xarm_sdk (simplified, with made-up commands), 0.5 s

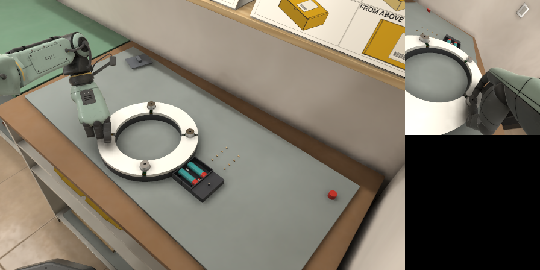R 477 91 806, 1 -1 -100, -40 -92 0, 9, tips 17 36 128, 24 74 131, 8 54 76, -14 51 67. Base. Camera 168 -549 1510, 53 45 -72, 68 -73 5
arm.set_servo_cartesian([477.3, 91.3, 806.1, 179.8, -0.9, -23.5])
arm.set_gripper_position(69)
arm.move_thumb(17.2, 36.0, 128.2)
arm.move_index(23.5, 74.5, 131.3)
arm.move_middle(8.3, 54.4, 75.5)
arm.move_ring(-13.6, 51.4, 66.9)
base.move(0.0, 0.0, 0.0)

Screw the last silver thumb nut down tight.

arm.set_servo_cartesian([478.9, 92.1, 806.1, 180.2, 0.0, -31.0])
arm.set_gripper_position(0)
arm.move_thumb(24.5, 51.0, 122.0)
arm.move_index(26.5, 57.6, 121.9)
arm.move_middle(8.4, 53.6, 76.2)
arm.move_ring(-13.6, 50.5, 67.5)
base.move(0.1, 0.0, 0.0)
